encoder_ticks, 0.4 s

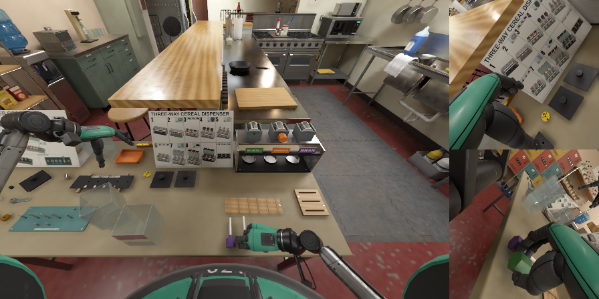R joints -29 35 -17 115 79 -47 -96, 225 -79 836, 24 32 -92, 0 94 33, 27, tips 15 25 124, 24 67 126, 6 67 125, -10 41 58, -21 40 53. L joints 6 50 12 106 65 -79 -19, 454 385 1066, 1 1 -100, -90 43 0, 96, tips 15 12 123, 21 -106 124, 4 -106 125, -13 -107 122, -28 -104 102. Torso joints 397. Base. Head 0 45. Camera 87 0 1458, 70 0 -71, 0 -100 0
1717,2446,1850,3360,2949,1515,961,27,15,25,124,24,67,126,6,67,125,-10,41,58,-21,40,53,2112,2612,2186,3258,2784,1147,1830,96,15,12,123,21,-106,124,4,-106,125,-13,-107,122,-28,-104,102,397,0,0,2048,2047,2559

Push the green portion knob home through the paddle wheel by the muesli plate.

1799,2486,1865,3441,2870,1445,1148,12,17,41,120,23,57,124,6,60,123,-10,42,56,-21,41,51,2113,2611,2184,3256,2783,1148,1829,96,15,12,123,21,-106,124,4,-106,125,-13,-107,122,-28,-104,102,397,0,0,2048,2046,2558
